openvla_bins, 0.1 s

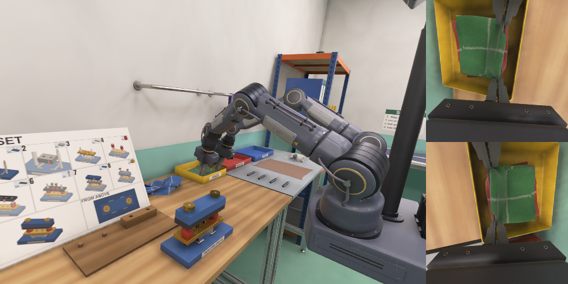R 24 131 1157, -34 90 27, -75 -43 51, 3. L -53 147 1057, -24 88 41, 75 44 -50, 2. Base. Camera 406, 9 -97 -20

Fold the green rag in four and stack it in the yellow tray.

128 129 128 128 128 128 3 128 128 128 127 128 127 2 128 128 128
